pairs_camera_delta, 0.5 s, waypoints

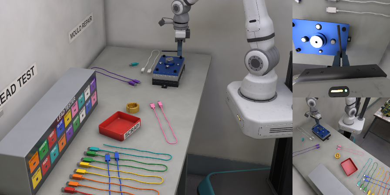R 157 -212 1989, 1 88 48, 7 -48 87, 5. Camera 881, -1 -87 -49

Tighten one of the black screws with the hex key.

position x=+3 y=-1 z=+4 rotation rx=+0.7 ry=+44.1 rz=+24.1 grip=-5
